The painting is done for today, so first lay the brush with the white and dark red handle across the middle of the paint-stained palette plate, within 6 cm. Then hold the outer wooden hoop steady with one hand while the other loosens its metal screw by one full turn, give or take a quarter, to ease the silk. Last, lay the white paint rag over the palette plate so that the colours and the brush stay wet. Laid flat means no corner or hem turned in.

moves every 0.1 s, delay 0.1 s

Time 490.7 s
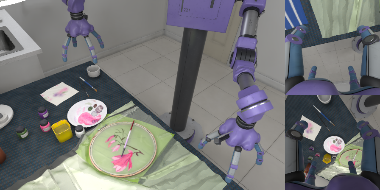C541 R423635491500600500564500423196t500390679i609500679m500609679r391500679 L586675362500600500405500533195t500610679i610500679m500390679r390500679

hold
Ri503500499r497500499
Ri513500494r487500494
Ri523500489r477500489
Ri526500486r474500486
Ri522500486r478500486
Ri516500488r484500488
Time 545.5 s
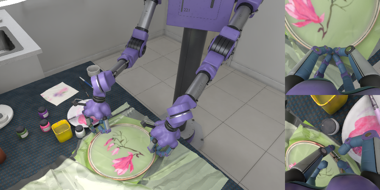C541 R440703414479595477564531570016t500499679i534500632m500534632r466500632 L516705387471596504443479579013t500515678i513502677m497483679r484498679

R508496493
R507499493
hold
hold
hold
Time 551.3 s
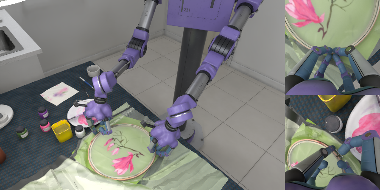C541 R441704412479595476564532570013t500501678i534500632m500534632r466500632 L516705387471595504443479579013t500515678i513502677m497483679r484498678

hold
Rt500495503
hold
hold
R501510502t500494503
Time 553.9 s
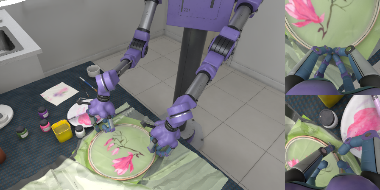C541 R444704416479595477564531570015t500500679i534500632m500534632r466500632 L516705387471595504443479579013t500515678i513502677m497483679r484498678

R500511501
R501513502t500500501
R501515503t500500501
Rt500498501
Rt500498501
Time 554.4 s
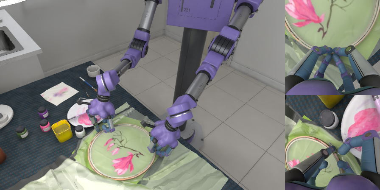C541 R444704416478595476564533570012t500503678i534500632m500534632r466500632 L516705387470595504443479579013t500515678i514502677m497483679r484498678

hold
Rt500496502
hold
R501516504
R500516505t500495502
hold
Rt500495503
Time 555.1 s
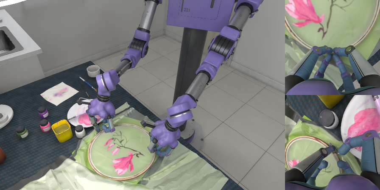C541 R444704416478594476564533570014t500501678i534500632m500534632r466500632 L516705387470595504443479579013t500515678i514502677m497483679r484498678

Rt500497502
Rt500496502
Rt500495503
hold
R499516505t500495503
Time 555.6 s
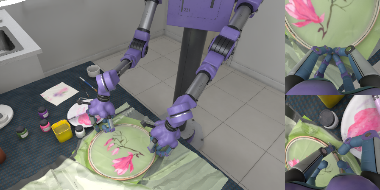C541 R444704416478594475564533570014t500501678i534500632m500534632r466500632 L516705387470595504443479579013t500515678i514502677m497483679r484498678

Rt500494503
hold
hold
R498516506t500493503
R497516506
R497516506
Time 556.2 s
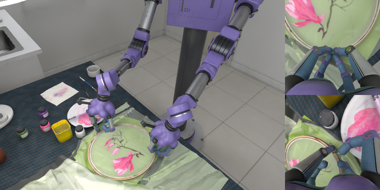C541 R444704416479594475564533570014t500501678i534500632m500534632r466500632 L516705387470595504443479579013t500515678i514502677m497483679r484498678

hold
Rt500495503
Rt500496503
hold
R497517507t500494504
R496517507
R498517506t500493504
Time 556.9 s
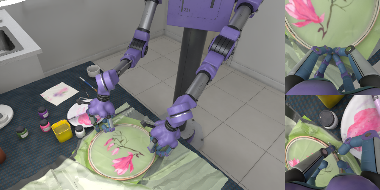C541 R444704416479594475564533570014t500501678i534500632m500534632r466500632 L516705387470595504443479579013t500515678i514502677m497483679r484498678

hold
hold
Rt500495502
R499517505t500494503
hold
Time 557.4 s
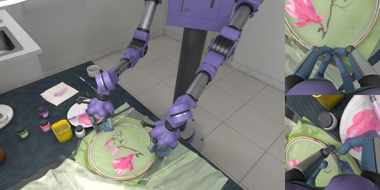C541 R443704417478594475564533570016t500499680i534500632m500534632r466500632 L516705387470595504443479579013t500515678i514502677m497483679r484498678

R498517506t500494502
Rt500497501
Rt500496501
hold
Rt500497501
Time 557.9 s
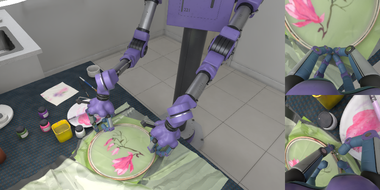C541 R443704417479594474564533570017t500498680i534500632m500534632r466500632 L516705387470595504443479579013t500515678i514502677m497483679r484498678

hold
R499519506
R499520506
Rt500495503
hold
Rt500496503
Rt500498502
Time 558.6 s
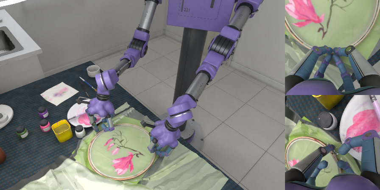C541 R443704417479594474564534569017t500498679i534500632m500534632r466500632 L516705387470595504443479579013t500515678i514502677m497483679r484498678

Rt500499501
hold
R498520507
R498520508
hold
Rt500499500
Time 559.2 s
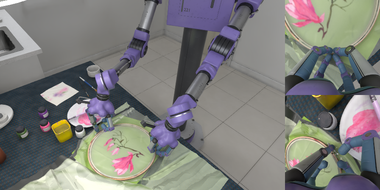C541 R443704417479594474564534569017t500498680i534500632m500534632r466500632 L516705387470595504443479579013t500515678i514502677m497483679r484498678

hold
hold
R496521509t500501500
Rt500501499
R497516506t500502499
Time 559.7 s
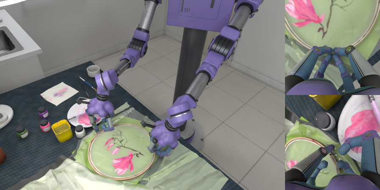C541 R442706418478594475564533570016t500499679i534500632m500534632r466500632 L516705387470595504443479579013t500515678i514502677m497483679r484498678

hold
hold
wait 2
R499507502t500502499
R499501501502500500500
R499494501499500502500
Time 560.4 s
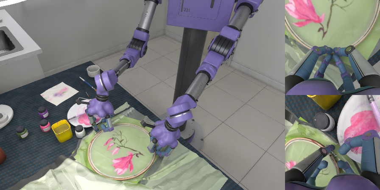C541 R442706418479595476564532570016t500499679i534500632m500534632r466500632 L516705387470595504443479579013t500515678i514502677m497483679r484498678

R501488500495498505500
R506489498492497507500
R509495497490496508500t500499500
R508502496490495508500
R506506497491495508500
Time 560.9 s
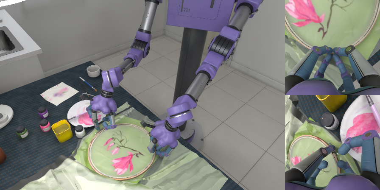C541 R444702417470588464556547568015t500500678i534500632m500534632r466500632 L516705387470595504443479579013t500515678i514502677m497483679r484498678

R503508499494497505500
R501508500
hold
Rt500501500
R501502500
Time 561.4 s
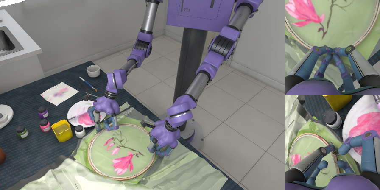C541 R445704416466584457550555567015t500500678i534500632m500534632r466500632 L516705387470595504443479579013t500515678i514502677m497483679r484498678

hold
R500503500
R500507501
R500511503
R499514505
R499517505
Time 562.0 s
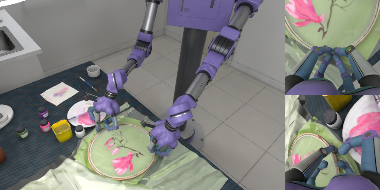C541 R445704417466583456550556566015t500500679i534500632m500534632r466500632 L516705387470595504443479579013t500515678i514502677m498483679r484498678

R499517505
hold
hold
Rt500503499
hold
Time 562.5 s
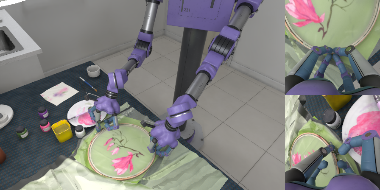C541 R445705417466582455550557565017t500498680i534500632m500534632r466500632 L516705387470595504443479579013t500515678i514502678m498483679r484498678

R496517505t500504498
R494517506t500503498
R495516506
Rt500504498
Rt500507496
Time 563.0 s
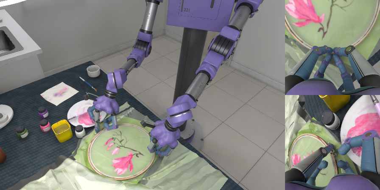C541 R444705418466582454550557565020t500495681i534500632m500534632r466500632 L516705387470595504443479579013t500515678i514502678m498483679r484498678

Rt500508496
hold
Rt500510494
hold
Rt500511494
Rt500512493
R500516504t500513493
R500518504505500497500t500514492
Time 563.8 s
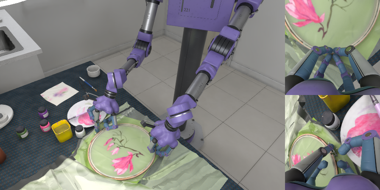C541 R444705418466582454550557565019t500496681i534500632m500534632r466500632 L516705387470595504443479579013t500515678i514502678m498483679r484498678

R500521505506500496500
R501523505506500496500t500515491
R501525506507500497500
Rt500516490
R501526506t500516490
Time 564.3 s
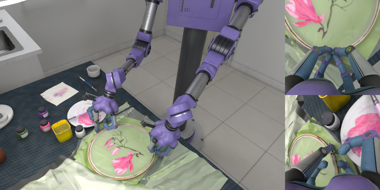C541 R444705418467584456551555566019t500496681i534500632m500534632r466500632 L516705387470595504443479579013t500515678i514502678m498483679r484498678

Rt500517489
Rt500517489
R501524506t500518489
R500515503t500518488
R498506500506501496500t500519488
R495498498507506494500t500519488
R493494497507509491500t500515489
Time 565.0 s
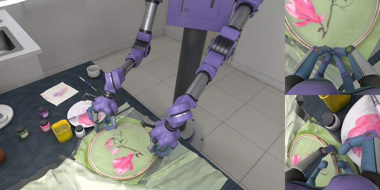C541 R443704417468585458552552567013t500502677i534500632m500534632r466500632 L516705387470595504443479579013t500515678i514502678m498483679r484498678

R490495496504506486500t500506496
R489499497501501483500t500493505
R492505499500499489500t500487509
R497506499t500485510
R500504499500500499500
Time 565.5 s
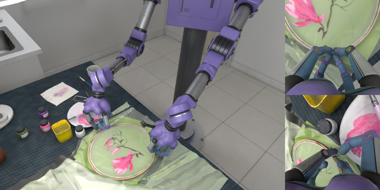C541 R439704416484592465566536566005t500510673i534500632m500534632r466500632 L516705387471595504443479579013t500515678i514502677m498483679r484498678

Rt500495503
R500500500
hold
hold
R502501499
R503501498
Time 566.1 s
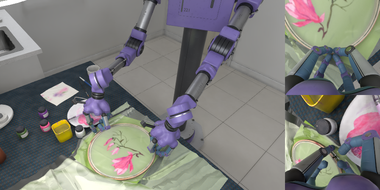C541 R439705416485592465567536566015t500500679i534500632m500534632r466500632 L516705387471595504443479579013t500515678i514502677m498483679r484498678

R504502497
R505501497
R504501497
hold
Rt500502499
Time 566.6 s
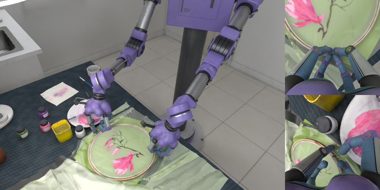C541 R441706416485592465567536565016t500499679i534500632m500534632r466500632 L516705387471596504443479579013t500515678i513502677m497482679r484498679

hold
hold
Rt500502499
hold
Rt500503499
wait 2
Rt500501499
Rt500503498
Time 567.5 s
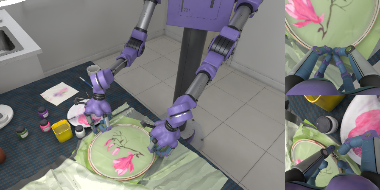C541 R441706415485592465567536565015t500500679i534500632m500534632r466500632 L516705387471596504443479579013t500515678i513502677m497482679r484498679

hold
Rt500502499
hold
Rt500499500
hold
R498499501t500499500
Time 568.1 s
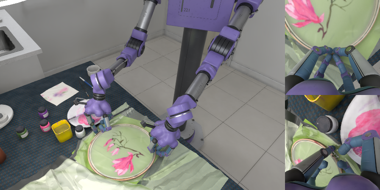C541 R441706415485592465567536566013t500502678i534500632m500534632r466500632 L516705387471595504443479579013t500515678i513502677m497482679r484498679

R496496502501500501500
R497492500506500505500t500499501
R501489496510500508500
R505491493512500510500
R507495491513500511500
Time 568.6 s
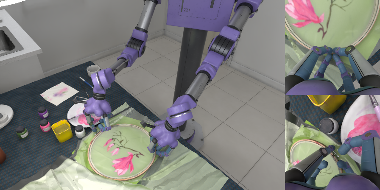C541 R440703415479594472564535568015t500500679i534500632m500534632r466500632 L516705387471595504443479579013t500515678i513502677m497483679r484498679

R508499491514500511500
R508501492513501511500
R506502494511501511500
R505502495508500509500
R502502497505500505500
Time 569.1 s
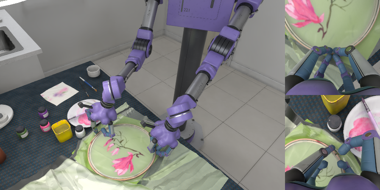C541 R443702412462592493559530575015t500500679i534500632m500534632r466500632 L516705387471596504443479579013t500515678i513502677m497483679r484498679

R501501499502500502500
R500500500
hold
R499501500
R499504500
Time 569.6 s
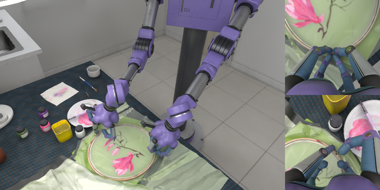C541 R443702412457590497557529577015t500500679i534500632m500534632r466500632 L516705387471595504443479579013t500515678i513502677m497483679r484498679

R499506501
R499506502
R499505502
hold
R499505502
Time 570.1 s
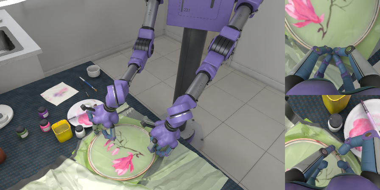C541 R443704412457590497557530577014t500500679i534500632m500534632r466500632 L516705387470595504443479579013t500515678i513502677m497483679r484498679

Rt500499500
hold
R499506502
R498507503
R497509505
R497511506
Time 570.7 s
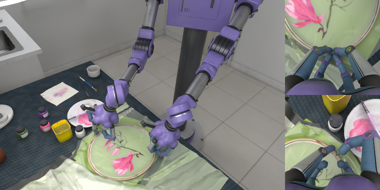C541 R443704412457590496557530576014t500501678i534500632m500534632r466500632 L516705387470595504443479579013t500515678i513502677m497483679r484498679

R497513507t500499501
R497513507
hold
Rt500498501
Rt500498502
R497513506t500497502
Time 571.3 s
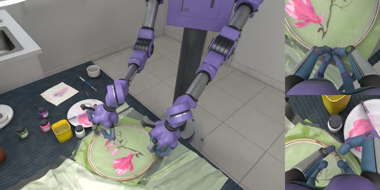C541 R443704412457590496557531576014t500501678i534500632m500534632r466500632 L516705387470595504443479579013t500515678i513502677m497483679r484498679

R496514508501500499500
R495515509500500497500
R494516509496500493500
R493517509493500489500t500496502
R493517510492500487500t500496502
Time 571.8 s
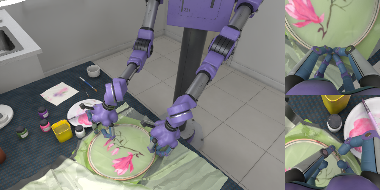C541 R442704412461592491558532575013t500502678i534500632m500534632r466500632 L516705387470595504443479579013t500516678i513502677m497483679r484498679

R494518509492500487500
R495518509493500488500t500495502
R496518508495500490500t500494503
R497518507498500494500t500494503
Rt500494503
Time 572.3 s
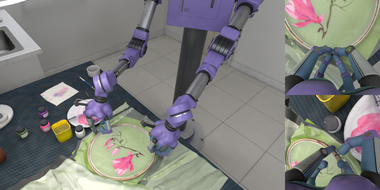C541 R441704413480594474564533569013t500502678i534500632m500534632r466500632 L516705387470595504443479579013t500516678i513502677m497483679r484498678

R499518506t500493503
Rt500493504
R499518506502500499500
R498519506499500495500
R498520507495500491500t500492504
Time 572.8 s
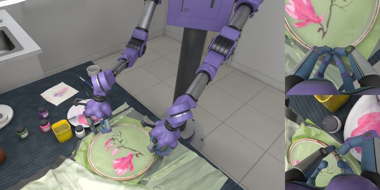C541 R441704413481594472565533569013t500502678i534500632m500534632r466500632 L516705387470595504443479579013t500516678i513502677m497483679r484498678

R498520507493500489500
R498520506493500488500t500491504
R498520505494500489500
R499520505495500491500t500491504
R501519504498500494500
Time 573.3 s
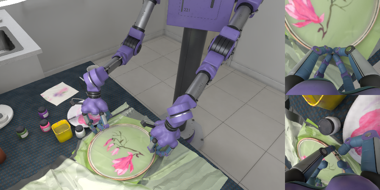C541 R440704414497591458570532564014t500501678i534500632m500534632r466500632 L516705387470595504443479579013t500516678i513502677m497483679r484498678

Rt500492504
Rt500491505
hold
R502519502503500501500
R503518501507500505500t500493504
